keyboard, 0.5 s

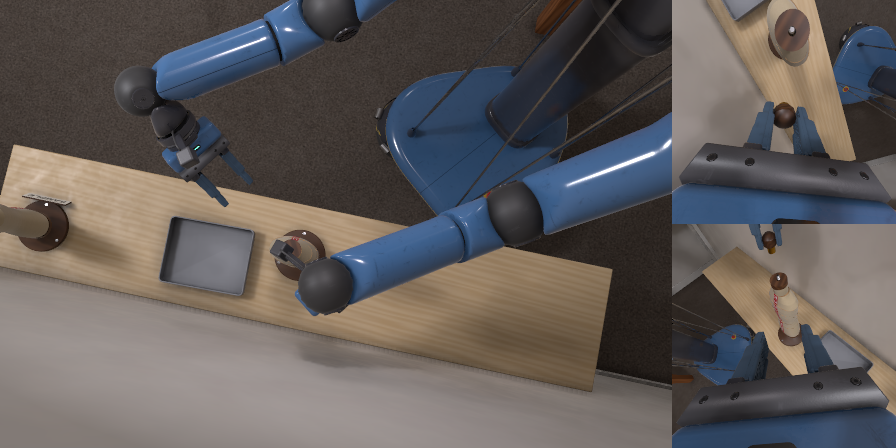R -177 1045 154, 52 65 -56, -73 0 -68, 45. L -13 1062 -12, 0 100 0, 74 0 67, 28. Base. Camera 1389, 0 100 9, 100 0 0

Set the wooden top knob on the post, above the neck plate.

L> a55 r24 w51 q5 x16
